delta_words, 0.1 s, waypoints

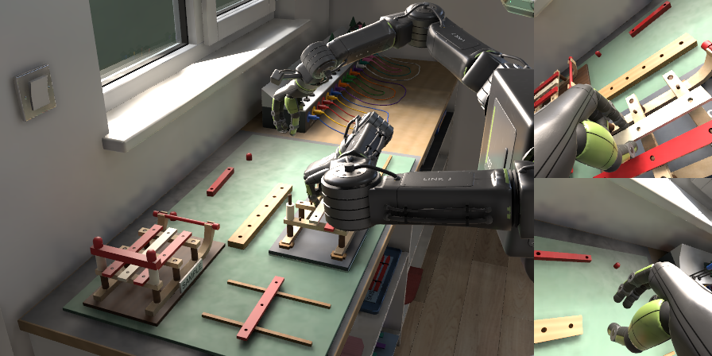R 38 577 1393, 0 100 0, -54 0 84, 27, tips 15 26 124, 24 68 125, 6 68 125, -10 40 66, -21 39 60. L 112 662 1159, 2 100 5, 94 0 -35, 7, tips 16 -31 124, 16 -61 125, 7 -45 62, -10 -43 56, -22 -42 51. Base. Camera 763, -1 46 89, 100 2 0

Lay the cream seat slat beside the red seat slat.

R right 0 tipaway 0 close 1t500501500i500500500m500500500r500500499l500500500 L down 5 cw 1 close 7t501488496i502511496m500500500r499501501l500500500 B500500500
